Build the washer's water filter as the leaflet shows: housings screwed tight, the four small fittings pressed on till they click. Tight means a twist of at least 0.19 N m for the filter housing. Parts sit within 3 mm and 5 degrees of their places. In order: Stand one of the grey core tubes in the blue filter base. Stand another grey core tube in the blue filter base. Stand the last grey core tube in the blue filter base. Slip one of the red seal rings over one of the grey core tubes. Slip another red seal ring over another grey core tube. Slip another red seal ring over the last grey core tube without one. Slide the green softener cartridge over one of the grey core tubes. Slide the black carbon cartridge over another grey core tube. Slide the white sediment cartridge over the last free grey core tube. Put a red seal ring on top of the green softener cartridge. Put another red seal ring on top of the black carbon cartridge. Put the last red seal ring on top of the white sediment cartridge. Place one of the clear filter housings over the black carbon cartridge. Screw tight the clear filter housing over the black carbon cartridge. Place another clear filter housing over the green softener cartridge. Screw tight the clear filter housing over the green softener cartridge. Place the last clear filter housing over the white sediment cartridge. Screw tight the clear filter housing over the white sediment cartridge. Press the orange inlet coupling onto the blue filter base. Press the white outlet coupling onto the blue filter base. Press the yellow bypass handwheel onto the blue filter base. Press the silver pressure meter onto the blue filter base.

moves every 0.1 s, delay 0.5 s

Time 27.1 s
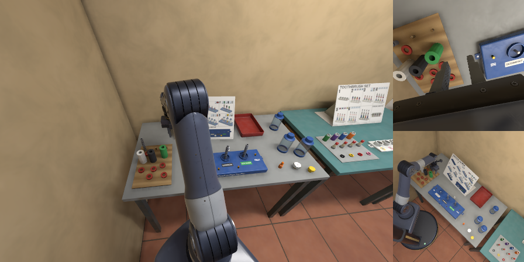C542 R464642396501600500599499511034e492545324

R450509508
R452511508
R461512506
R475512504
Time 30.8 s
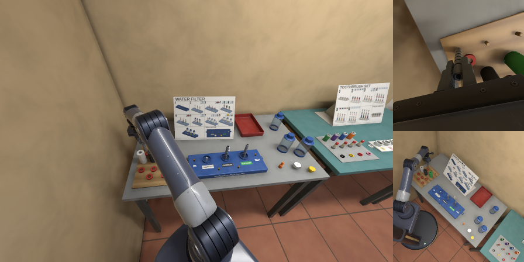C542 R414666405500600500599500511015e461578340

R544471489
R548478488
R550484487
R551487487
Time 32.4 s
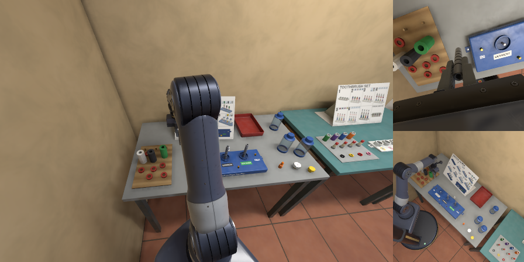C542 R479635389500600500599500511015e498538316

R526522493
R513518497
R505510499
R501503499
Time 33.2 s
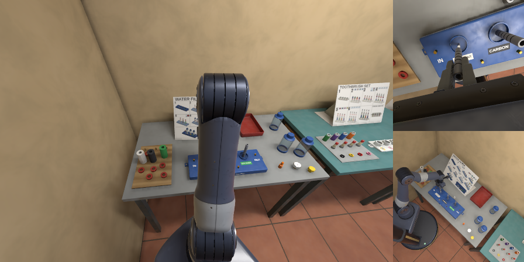C542 R514648380500600500599500511015e510537314

hold
R499500500
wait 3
R500505500
R499511500
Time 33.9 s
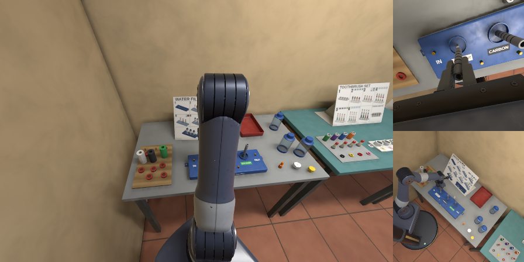C542 R514649380500600500599500511015e510537314

R499511500
R500509500
R500509500
R500511499
R500512499
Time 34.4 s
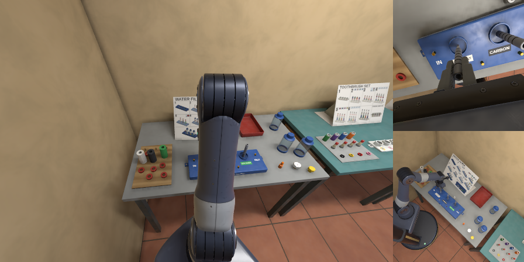C542 R514651381500600500599500511015e510537315

R500512500
R500507500
hold
hold
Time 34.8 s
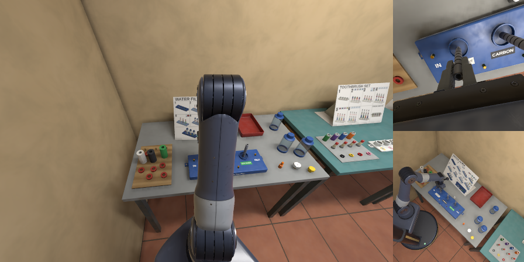C542 R513655381500600500599500511015e510539318

R500500499500500500514
R500500499500500500512
hold
hold
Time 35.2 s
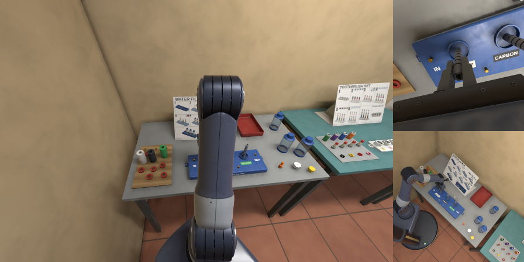C542 R513659381500600500599500511015e510541321

R501498500
R501489500
R500478499
R499466499
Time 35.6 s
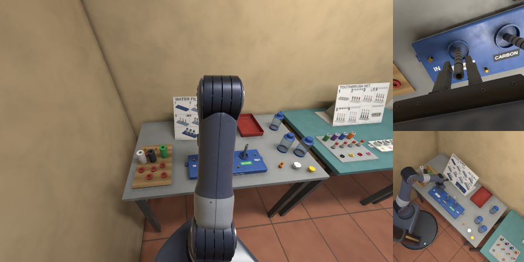C542 R513659380500600500599500511027e510540321

R496460498500500500527
R485464494
R473474490
R462487486
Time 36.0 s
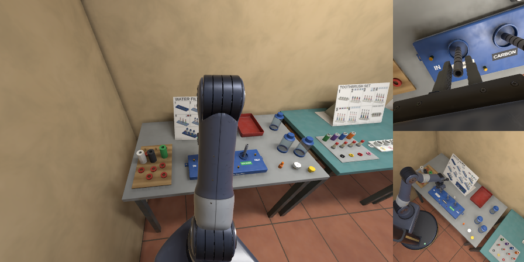C542 R513656380500600500599500511027e511540320

R454497483
R452506482
R452512482
R453518482
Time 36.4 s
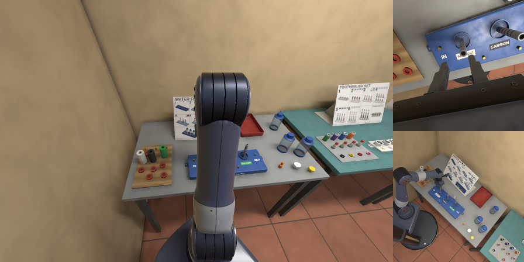C542 R509641379500600500599500511043e509535310

R455521483
R456525484
R459528484
R462533485
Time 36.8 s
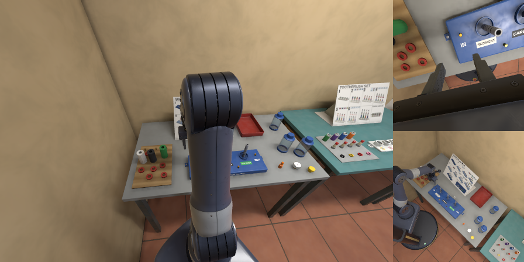C542 R489641372501600500599499511054e504533304

R465536487
R471539490
R478540492
R488533495
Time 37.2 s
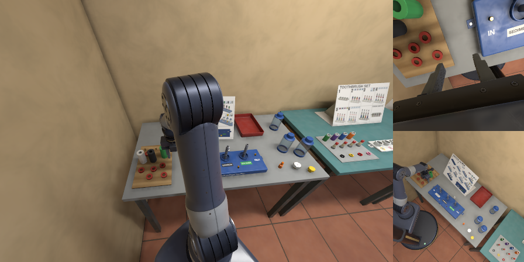C542 R469650365501600500599499511054e496535306

R496522498
R499511499
hold
R501500500
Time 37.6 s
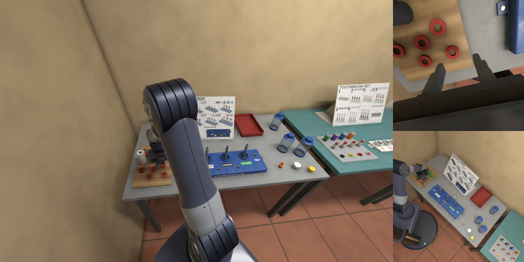C542 R455667359501600500599499511054e484541314

hold
hold
hold
R500507500
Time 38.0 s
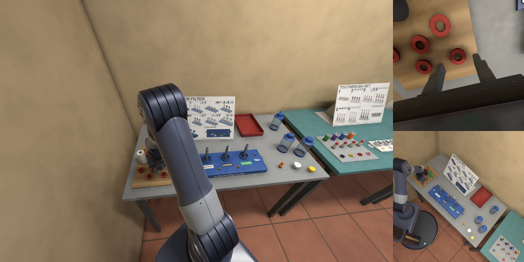C542 R452675358500600500599500511054e478546320

R499514500
R499515500
R500513500
R501508500
hold
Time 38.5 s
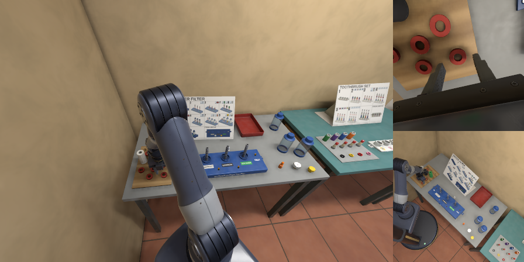C542 R452676359500600500599500511054e478546320

hold
R500499500501500500460
R500499500501500500460
R501499499500500500460
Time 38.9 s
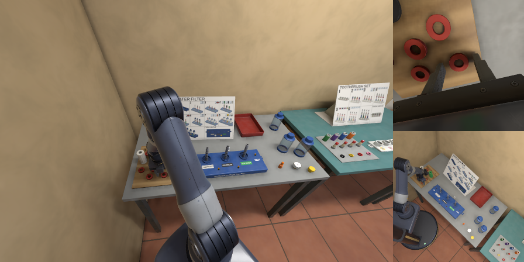C542 R452682359500600500599500511054e476550323

R501499499500500500461
hold
hold
hold
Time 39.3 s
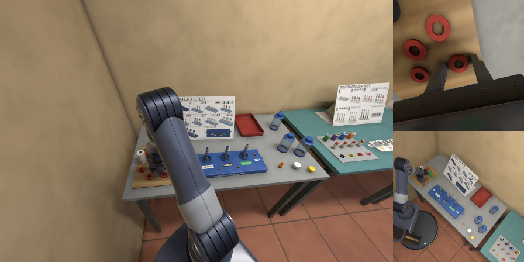C542 R452682359500600501599500511043e475550324

hold
R501488500
R502475500
R509463501
R517457503
R527456506
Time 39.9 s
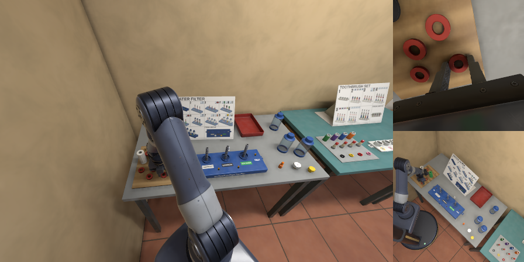C542 R452682359500600501599500511035e475550324

R535460508499500500500
R542466510
R546471511
R549477511
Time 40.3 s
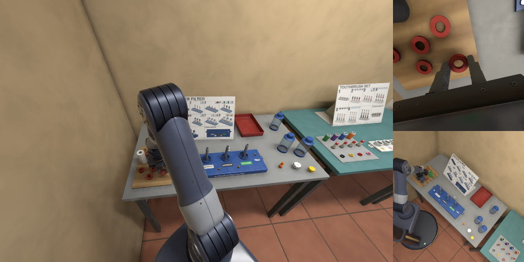C542 R453672359500600501599500511035e480544318

R550481512
R551484512
R552486512
R553488513
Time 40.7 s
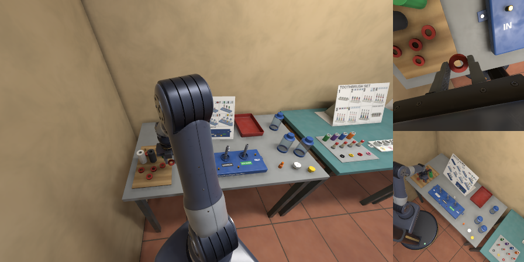C542 R468655362499600500599501511035e493536308

R553491513
R554493513
R554495513
R554496514
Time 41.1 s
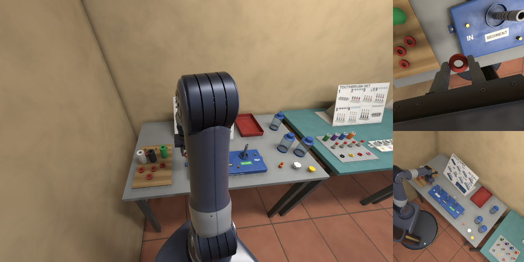C542 R489646367499600500599501511035e503533304

R554497514
R554499513
R554500513
R554502514
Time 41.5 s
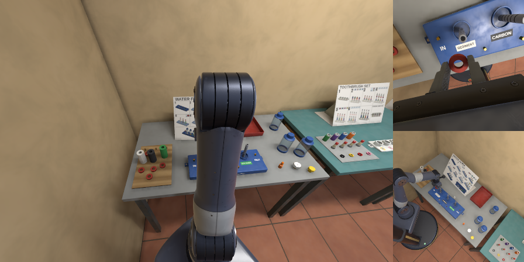C542 R513641373500600500599500511035e510533304

R554504514
R551506512500500500500
R547507511
R536509509
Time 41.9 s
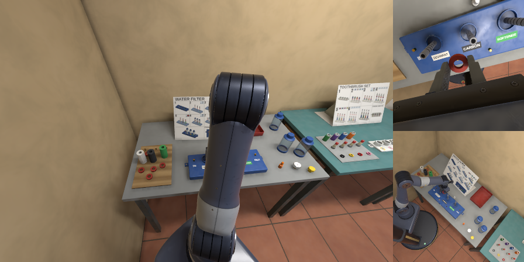C542 R536640378500600500599500511035e518535309

R522509505
R510506502
hold
hold
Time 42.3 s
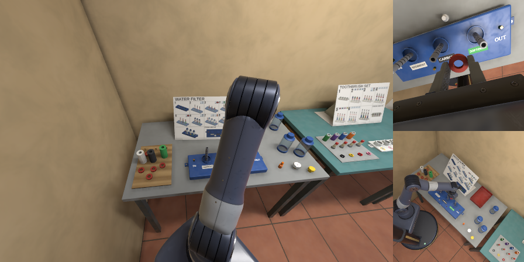C542 R560641384499600500599501511035e528541317

hold
hold
hold
hold
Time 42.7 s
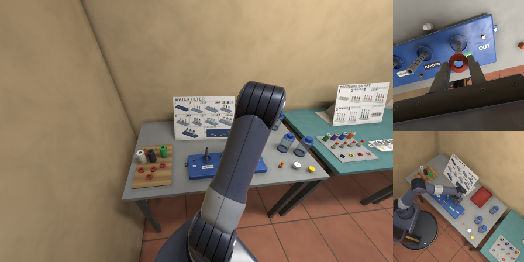C542 R571645386500600500599500511035e534545322

hold
R499506500501500500500
R499512500
R499514499501500500500
R499514499
R500520500
R500527500
R499531499
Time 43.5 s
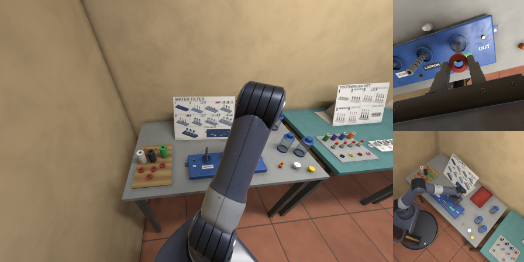C542 R571646386500600500599500511035e534545322

R499532499
R500528500
R500522500
R500512499
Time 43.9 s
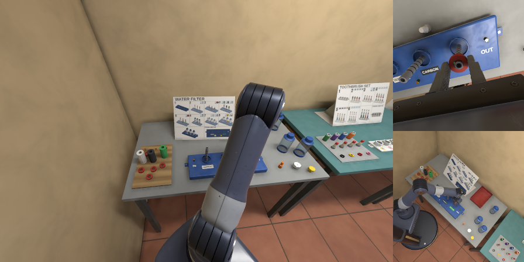C542 R571653386500600501599500511035e536548324

hold
hold
R499499500
hold
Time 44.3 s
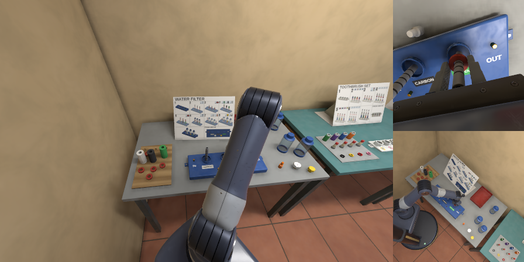C542 R570667386500600501599500511035e539553330

hold
R500499499500500500514
R500499499500500500512
hold
hold
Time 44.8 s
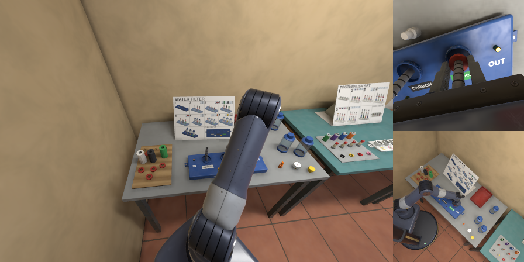C542 R570670386500600501599500511035e540554331

R499494500
R499484500
R500470499
R500459499
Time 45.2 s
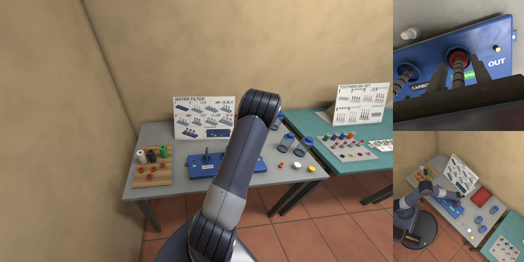C542 R571670386500600501599500511047e540554331

R499454499
R497456499
R488462497500500500507
R474472494
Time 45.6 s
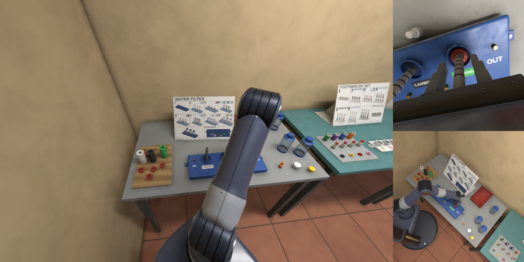C542 R570665386500600501599500511047e539553330

R461481491
R453488489
R450493488
R449497487
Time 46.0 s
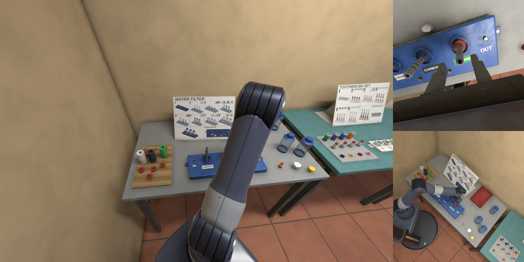C542 R569646386500600502599500511047e534546322

R449500487
R448502488
R448503488
R449505488
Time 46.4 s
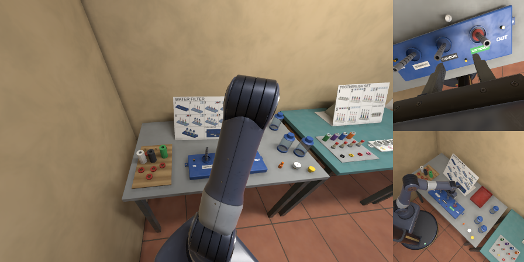C542 R552639382500600502599500511054e525539314

R450506488499500500500
R449507489
R449507489
R450509488
